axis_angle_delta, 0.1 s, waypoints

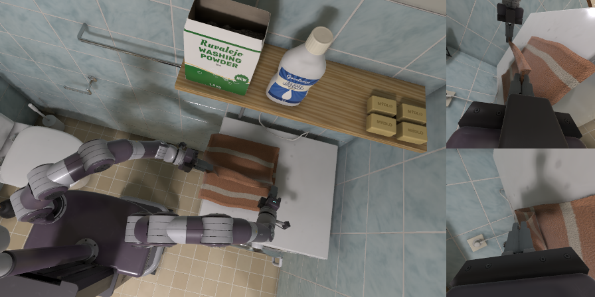R 335 -651 955, 85 -18 -50, -49 11 -87, 4. L 357 -363 957, -4 -96 -29, -44 28 -85, 6. Camera 80 -358 2062, 32 -4 -95, 22 -97 11

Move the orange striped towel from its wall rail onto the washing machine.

right position: -4.1 -0.1 -3.6; rotation: 0.14 0.86 0.49 8.3; gripper: 0.0
left position: -3.9 0.0 -3.9; rotation: 0.34 -0.56 -0.75 12.3; gripper: 0.3
